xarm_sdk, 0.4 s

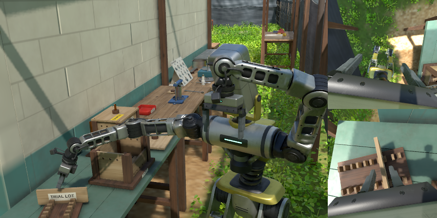R 440 -719 123, 28 -34 -90, -78 -63 0, 38. L 334 72 510, 0 0 -100, 0 -100 0, 110. Base. Camera 1220 539 906, -75 -59 -30, -61 79 -5
right.set_servo_cartesian([440.4, -718.9, 123.1, -179.7, -25.9, -51.4])
right.set_gripper_position(291)
left.set_servo_cartesian([334.1, 72.2, 510.1, 179.9, 0.0, 0.1])
left.set_gripper_position(850)
base.move(0.0, 0.0, 0.0)

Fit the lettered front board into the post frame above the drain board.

right.set_servo_cartesian([441.0, -718.1, 93.4, -179.7, -25.9, -50.9])
